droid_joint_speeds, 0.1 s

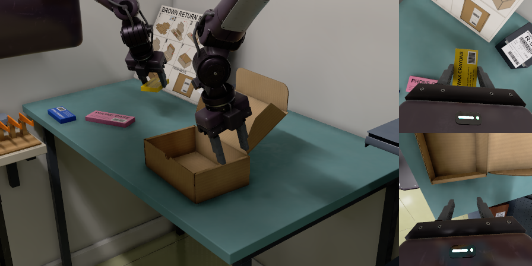R joints 89 42 -125 114 -51 -29 67, 416 -169 132, 26 -1 -97, 97 -1 26, 54. L joints 73 60 -108 92 -43 -39 152, 535 391 121, 43 32 -85, 60 -80 0, 55. Torso joints 858. Base. Camera -220 -1006 635, 50 77 -40, 83 -56 -2

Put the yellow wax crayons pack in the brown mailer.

[0.00, 0.00, 0.00, 0.00, 0.00, -0.01, 0.00, 0.51, -0.01, 0.01, -0.19, 0.67, 0.07, -0.43, 0.06, 0.52, 0.002, 0.000, 0.000, 0.00]
